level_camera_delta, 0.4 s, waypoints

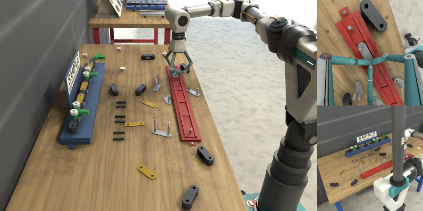R 99 663 1309, 0 100 0, 60 0 -80, 3, tips 0 -7 167, 8 4 167, -7 4 167. Base. Camera 666, 1 53 85, 100 -3 0

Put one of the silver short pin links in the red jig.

R500502500500500500506t500496500i502501500m498501500
